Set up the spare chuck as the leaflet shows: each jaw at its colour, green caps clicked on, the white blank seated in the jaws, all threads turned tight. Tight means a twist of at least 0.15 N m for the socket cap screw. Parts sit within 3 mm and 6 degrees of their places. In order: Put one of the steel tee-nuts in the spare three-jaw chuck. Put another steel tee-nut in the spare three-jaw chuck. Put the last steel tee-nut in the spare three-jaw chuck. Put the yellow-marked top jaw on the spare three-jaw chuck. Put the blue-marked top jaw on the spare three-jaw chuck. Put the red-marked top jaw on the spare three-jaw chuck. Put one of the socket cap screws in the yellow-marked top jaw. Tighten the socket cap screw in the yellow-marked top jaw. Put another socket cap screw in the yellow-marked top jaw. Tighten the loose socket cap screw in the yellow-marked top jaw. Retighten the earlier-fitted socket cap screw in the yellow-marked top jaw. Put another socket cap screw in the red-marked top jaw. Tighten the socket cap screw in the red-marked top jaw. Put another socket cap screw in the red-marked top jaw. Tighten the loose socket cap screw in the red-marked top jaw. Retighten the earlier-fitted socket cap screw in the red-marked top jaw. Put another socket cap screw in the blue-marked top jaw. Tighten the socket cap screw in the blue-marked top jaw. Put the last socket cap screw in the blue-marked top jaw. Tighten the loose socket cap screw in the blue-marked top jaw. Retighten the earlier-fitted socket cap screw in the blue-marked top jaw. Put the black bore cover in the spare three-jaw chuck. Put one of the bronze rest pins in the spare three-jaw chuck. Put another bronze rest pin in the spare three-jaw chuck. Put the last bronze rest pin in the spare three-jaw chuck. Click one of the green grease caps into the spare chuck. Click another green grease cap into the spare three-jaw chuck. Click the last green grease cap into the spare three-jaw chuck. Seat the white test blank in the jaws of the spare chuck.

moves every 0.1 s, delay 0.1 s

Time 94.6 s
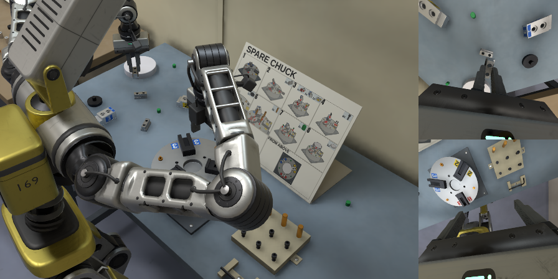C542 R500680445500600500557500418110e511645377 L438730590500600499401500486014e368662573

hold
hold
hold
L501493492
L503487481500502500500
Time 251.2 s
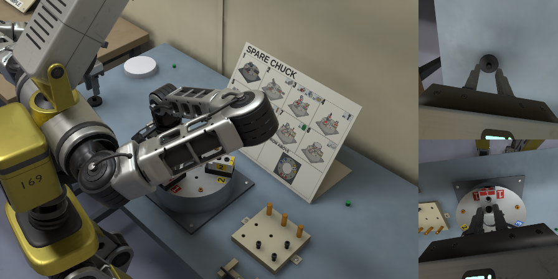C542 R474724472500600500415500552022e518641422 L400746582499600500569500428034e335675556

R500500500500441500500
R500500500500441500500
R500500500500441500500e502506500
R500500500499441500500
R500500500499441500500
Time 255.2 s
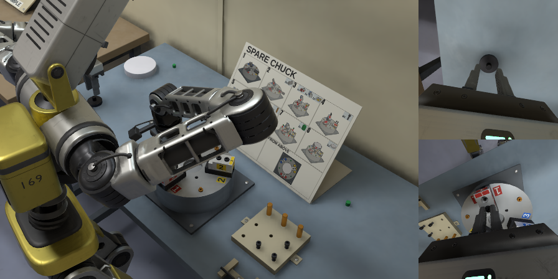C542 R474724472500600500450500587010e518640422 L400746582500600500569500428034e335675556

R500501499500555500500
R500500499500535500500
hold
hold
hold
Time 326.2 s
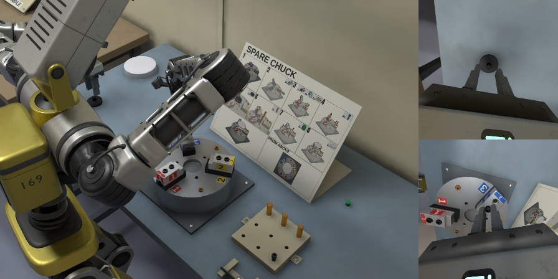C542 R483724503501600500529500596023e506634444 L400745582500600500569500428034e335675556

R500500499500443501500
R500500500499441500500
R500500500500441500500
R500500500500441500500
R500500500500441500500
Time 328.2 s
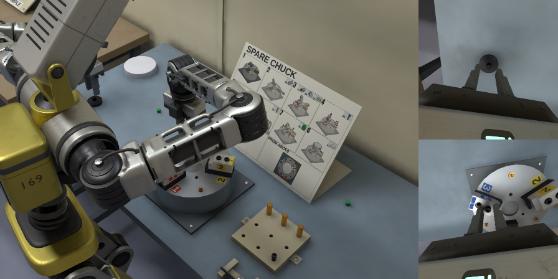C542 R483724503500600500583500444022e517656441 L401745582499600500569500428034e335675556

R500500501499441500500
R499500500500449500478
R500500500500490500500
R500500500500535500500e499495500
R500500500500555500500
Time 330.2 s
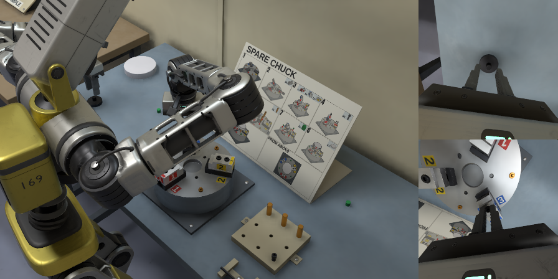C542 R483724503500600500402500518010e514646442 L401745582499600500569500428034e335675556

R500500500500559500500
R500500500500559499500
R500500500500559500500
R500500500500559500500
R500500500500559500500e489484504
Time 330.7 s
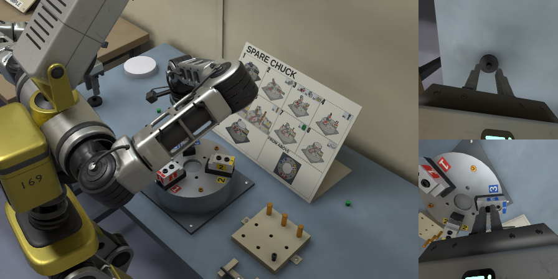C542 R483724503500600500472500596010e510639443 L400746582499600500569500428034e335675556

R500500500500555499500
R500500500500535500500
hold
R501500500500502500500
hold
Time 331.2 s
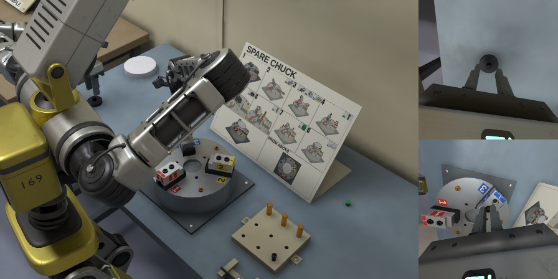C542 R483724503500600500535500594010e506634444 L401746582499600500569500428034e335674556

hold
R500500500500475500512
R500500500500450500500
R500500500500441500500
R500500500500441500500
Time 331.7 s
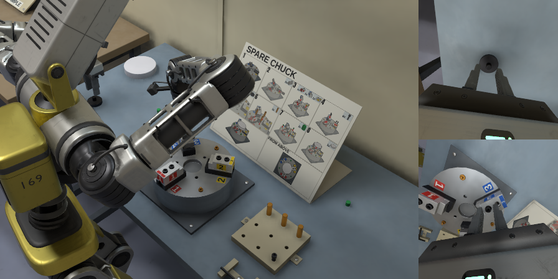C542 R483724503500600500489500599022e508636444 L401745582499600500569500428034e335674556

R500500499500441500500
R500500500500441500500
R500501500500441500500
R500501500500441500500e504509499
R499500500500441500500
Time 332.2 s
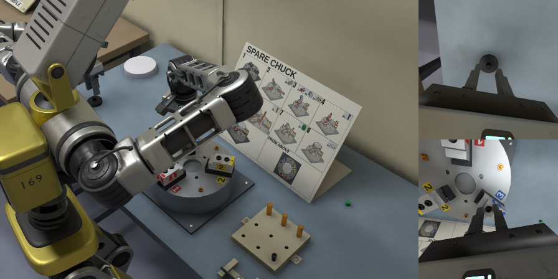C542 R483724503500600500406500534022e513644442 L401746582499600500569500428034e335674556

R500500500500441500500
R500500500500441500500
R500500500500441500500
R500500500499441500500
R500500500499441500500e502506500
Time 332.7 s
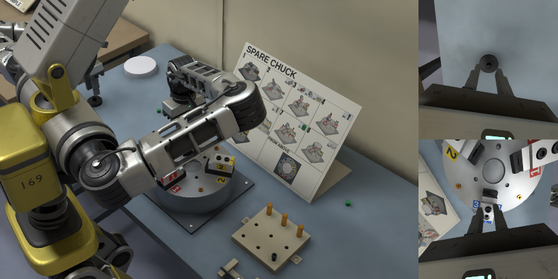C542 R483724503500600500428500431022e515650441 L401745582500600500569500428034e335675556

R500500500500441500500
R500500500500441500500
R500500500500441500500
R500500500500441501500
R500500500500441500500e501505500
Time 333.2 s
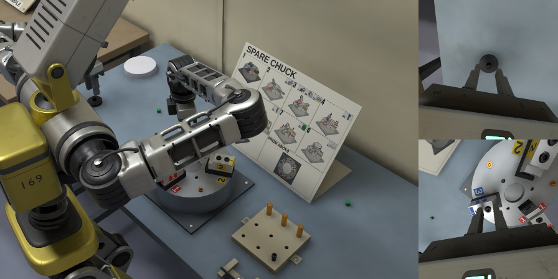C542 R483724503500600500530500405022e517654441 L400746582500600500569500428034e335674556

R500501500500441500500
R499500500499441500500
R500500500499441500500
R500500500500441500500e500503501
R500500500500449500478
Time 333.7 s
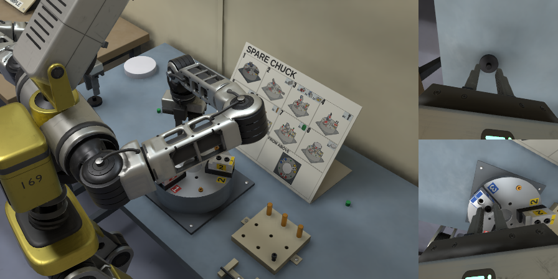C542 R483724503500600500599500485022e518658441 L400746582499600500569500428034e335675556

R500500500500490500500
R500500500500535500500
R500500500500556500500
R500500500500559500500e498492501
R500500500500559500500
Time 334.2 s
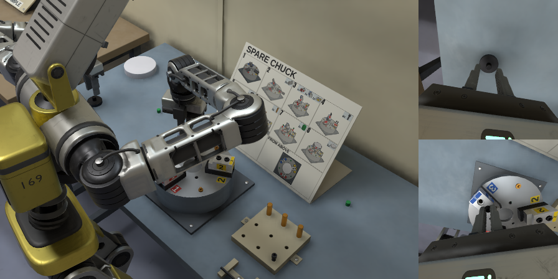C542 R483724503500600500591500458010e518658441 L400745582499600500569500428034e335675556

R500500500500559499500
R500500500500559499500
R500500500500559500500
R501500500501559500500e498491499
R501500500500559500500
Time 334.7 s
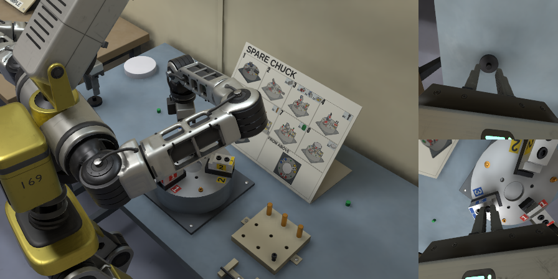C542 R483724503500600500503500400010e517654441 L400746582499600500569500428034e335674556

R500500500500559500500
R500500500500559499500
R500500500500559499500e496489502
R500500500500559500500
R500500500500559500500
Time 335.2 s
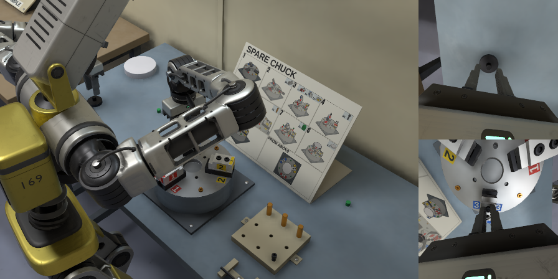C542 R483724503500600500412500453010e515649442 L401745582500600500569500428034e335674556

R500500500500559500500
R500500500500559499500e494488502
R500500500500559499500
R500500500500559500500
R500500500500559500500
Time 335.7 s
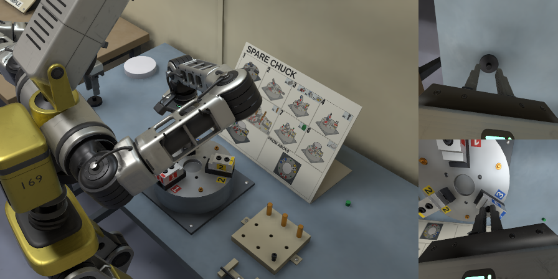C542 R483724503500600500419500558010e513644442 L400746582499600500569500428034e335675556

R500500500500559500500e492485503
R500500500500559499500
R500500500500559499500
R500500500500555500500
R500500500500535500500
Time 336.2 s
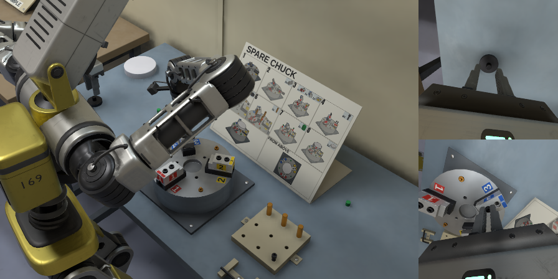C542 R483724503500600500516500599010e508637444 L400746582500600500569500428034e335674556

hold
hold
R500500500500500500500
hold
R500500500500496500512
R500500500500475500500
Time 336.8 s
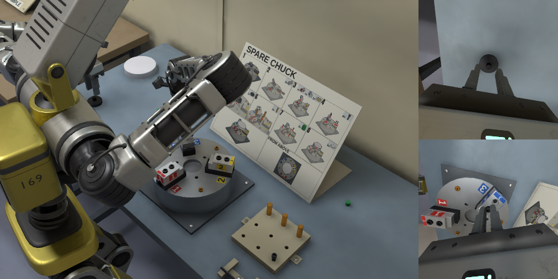C542 R483724503500600500535500594013e507635444 L401745582499600500569500428034e335674556

R500500500500453500500
R500500499500443500500
R500500500500441500500
R500500500499441500500
R500500500499441500500e505510498
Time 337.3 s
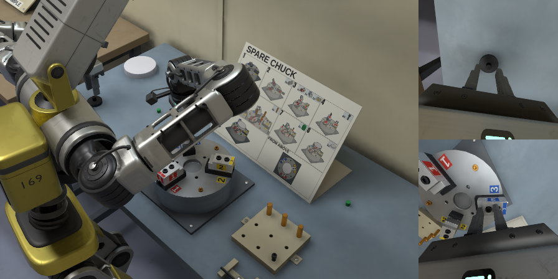C542 R483724503500600500447500585022e511641443 L401745582500600500569500428034e335674556

R500500500500441500500
R500500500500441500500
R500500500500441500500
R500500500500441501500
R500500500500441501500e504508498
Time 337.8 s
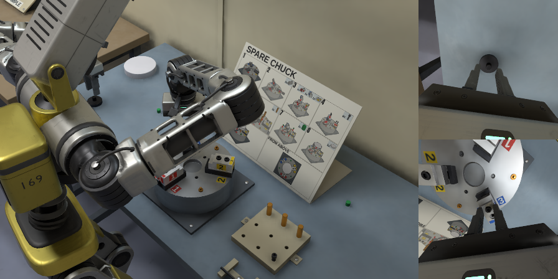C542 R483724503500600500400500490022e514647442 L400745582500600500569500428034e335675556

R501500500500441500500
R500500500500441500500
R500500500500441500500
R500500500500441500500
R500500500500441500500e501505501
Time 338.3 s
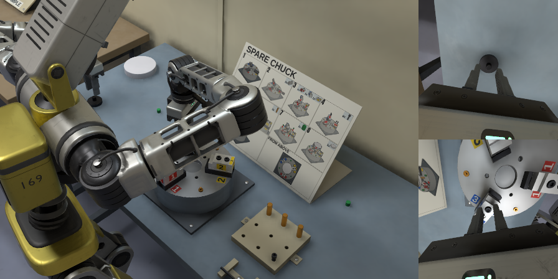C542 R483724503500600500465500406022e516652441 L401746582499600500569500428034e335675556

R500501500500441500500
R500500500500441500500
R500500500500441500500
R500500500499441500500
R500500500500441500500
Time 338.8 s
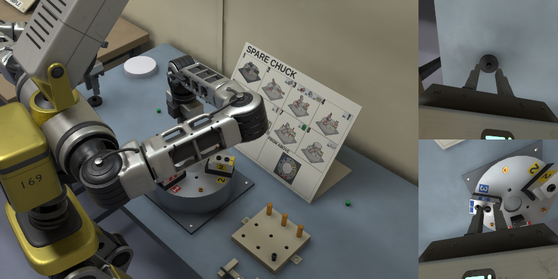C542 R483724503500600500568500427022e517656441 L401746582499600500569500428034e336674556

R499500500500441500500e500504501
R500500500500441500500
R500500500500449500478
R500500500500490500500
R500500500500534499500e498494502
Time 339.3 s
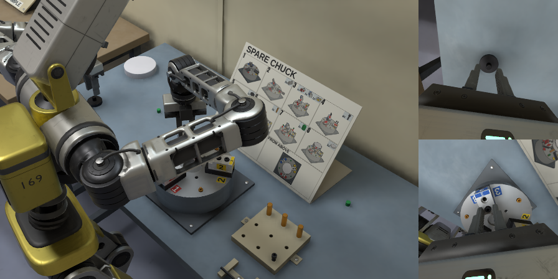C542 R483724503500600500599500515011e518659440 L400745582499600500569500428034e335675556

R500500500500555499500
R500500500500559500500
R500500500500560500500
R500500500500560500500e498492501
R500500500501559500500
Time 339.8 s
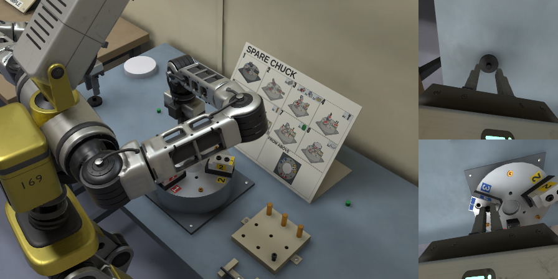C542 R483724503500600499564499423010e517657441 L401745582499600500569500428034e335675556

R500500500501559500500
R500500500500559500500
R501500500500559500500e497491501
R501500500500559500500
R500500500500559499500
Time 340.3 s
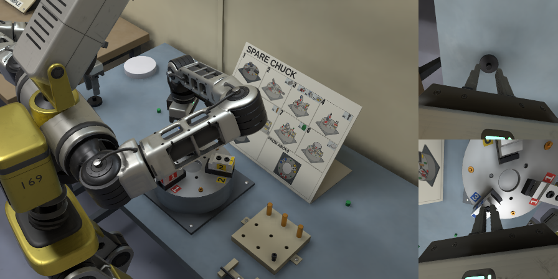C542 R483724503500600500460500408010e516652441 L400746582499600500569500428034e335675556

R500500500500559499500
R500500500500559500500e496489501
R500500500500559500500
R500500499500559499500
R500500499500559499500
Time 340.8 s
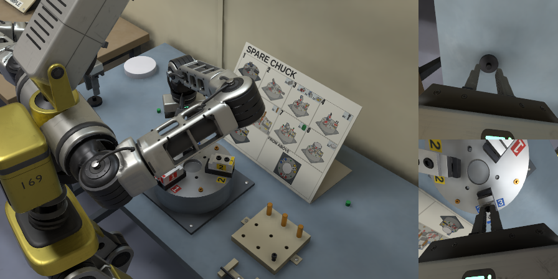C542 R483724503500600500400500496010e514648442 L401746582499600500569500428034e335675556

R500500499500559500500
R500500500500559500500e494487502
R500500500500559500500
R500500500500559500500
R500500500500559500500
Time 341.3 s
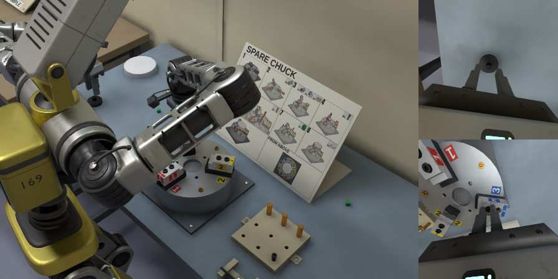C542 R483724503500600500452500588010e512642443 L400745582500600500569500428034e335674556

R500500500500559500500
R500500500500555500500e489485504
R500500500499534500500
R500500500499512500500
R500500500500502500500
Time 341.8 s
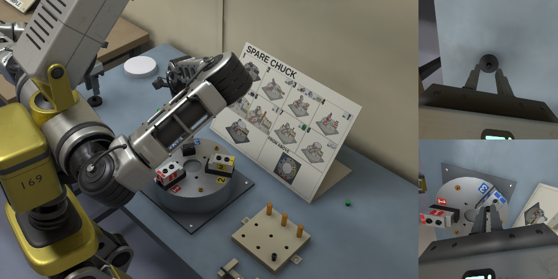C542 R483724503500600500535500594010e507635444 L400746582499600500569500428034e335675556

hold
R500500500500496500512
R500500500500475500500
R500500500500453500500
R500500500500443500500
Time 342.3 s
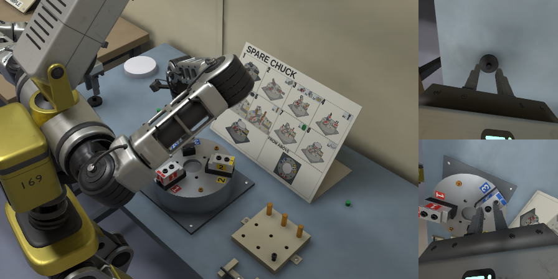C542 R483724503500600500510500599022e508636444 L400745582500600500569500428034e335675556

R500500500500441500500
R500500500500441500500
R500500500500441500500
R500500500500441500500e505509498
R500500500500441500500
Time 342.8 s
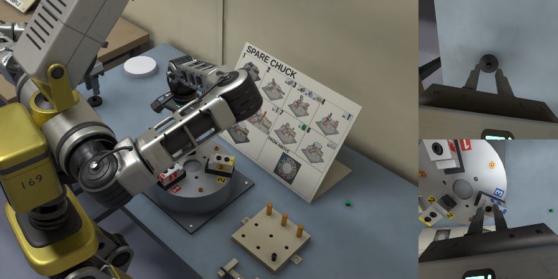C542 R483724503500600500416500554022e513644442 L401745582499600500569500428034e335675556

R500500500500441500500
R500500500500441500500
R500501500500441500500
R500500500499441500500e502506500
R500500500500441500500
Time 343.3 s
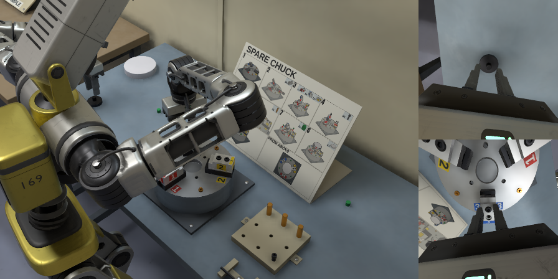C542 R483724503500600500414500448022e515650441 L400746582499600500569500428034e335675556

R499500500500441500500
R500501500500441500500
R500500500500441500500
R500500500499441500500
R500500500500441500500e501504500
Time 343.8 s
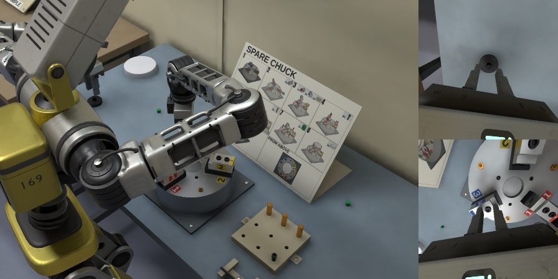C542 R483724503500600500509500400022e517654441 L401746582499600500569500428034e335675556

R500500500500441500500
R500500500500441500500
R500500500499441500500
R500500500499441500500
R500500500500441500500e501503499
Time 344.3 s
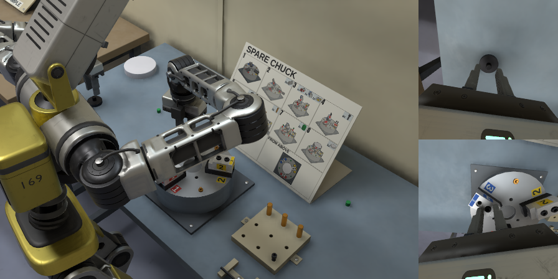C542 R483724503500600500593500464022e518657441 L401746582499600500569500428034e335674556

R500500500500449500478
R500500500500489500500
R500500500500531500500
R500500500500551500500
R500500500500555500500e498493501
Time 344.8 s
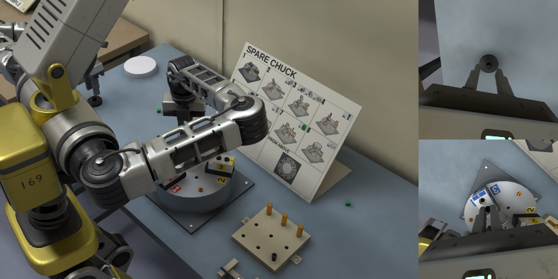C542 R483724503500600500599500483010e518658441 L400746582499600500569500428034e335674556

R500500500500555500500
R500500500500555500500
R500500500501556500500
R500500500501555500500
R500500500500555500500e498492501
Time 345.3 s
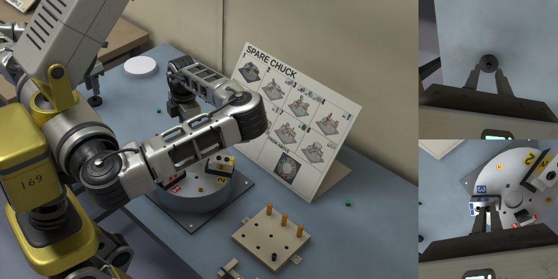C542 R483724503500600500535500406010e517656441 L400745582499600500569500428034e335675556

R500500500500555500500
R500500500500555499500
R500500500500555500500
R500500500500555500500e497490500
R501500500500555500500
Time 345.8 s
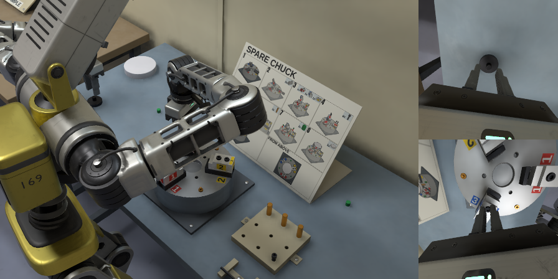C542 R483724503500600500437500422010e516652441 L400746582499600500569500428034e335674556

R500500500500555499500
R500500500500555499500
R500500500500555500500
R500500500500555500500
R500500500500555499500e495487501
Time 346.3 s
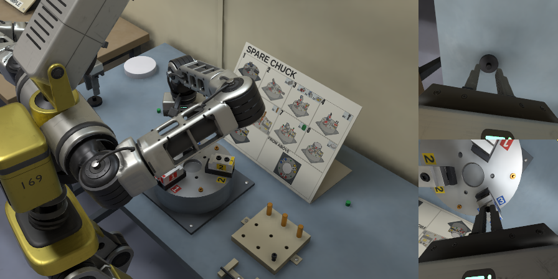C542 R483724503500600500401500514010e514648442 L401745582499600500569500428034e335675556

R500500500500552499500
R500500500500532500500
R500500500500512500500
hold
hold
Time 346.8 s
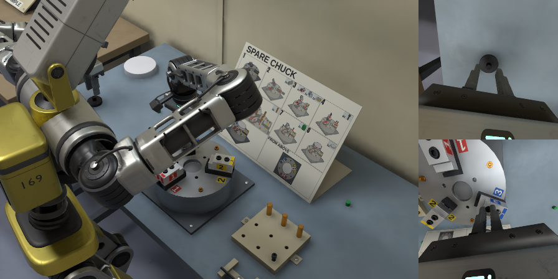C542 R483724503500600500426500568010e513644442 L401746582499600500569500428034e335674556

R500500500500524500500
R500500500500544500500
R500500500500533500500
hold
R500500500500503500500
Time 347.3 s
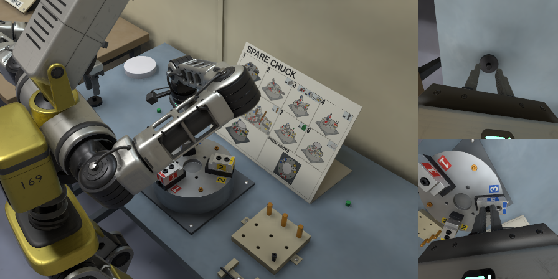C542 R483724503500600500461500592010e512642443 L400745582499600500569500428034e335674556

hold
hold
R500500500500525500500
R500500500500545500500e492487503
R500500500500534499500
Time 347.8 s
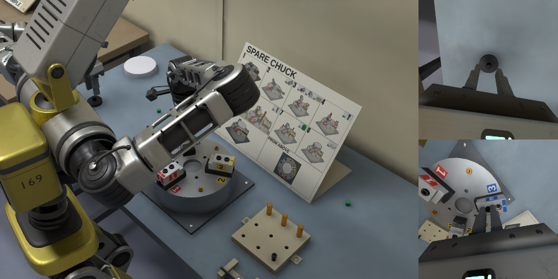C542 R483724503500600500484500599011e511641443 L401745582499600500569500428034e335674556

hold
hold
hold
R500500500500501501510
R500500500500501501508
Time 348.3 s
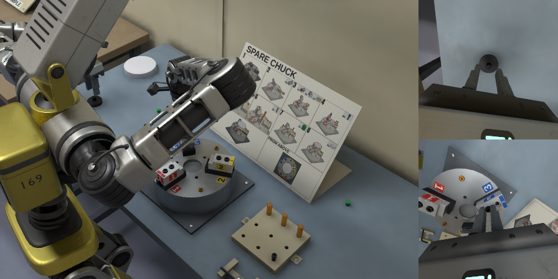C542 R483724503501600500504500600017e509638444 L400746582499600500569500428034e335674556

R500500500500500500500
hold
R500497500
R500493500
R503489496
